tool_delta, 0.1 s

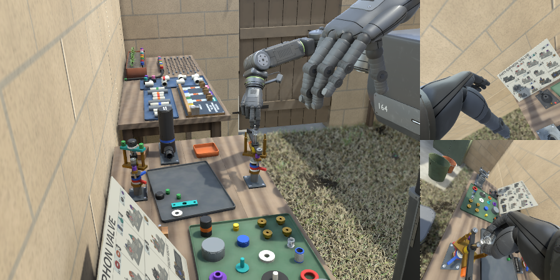R 134 457 1150, -1 100 -1, -22 -1 -97, 12, tips 13 27 104, 20 52 105, 4 52 105, -9 34 48, -18 34 44. L 154 132 429, 0 100 0, 96 0 29, 81, tips 13 10 103, 18 -89 104, 3 -90 105, -11 -90 102, -24 -88 86. Base. Camera 1522, -1 40 91, 100 3 0

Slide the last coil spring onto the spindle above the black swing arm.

R500500507500500500488t501510497i499494498m501496498r500500500l500500500 L500500500 B500500500
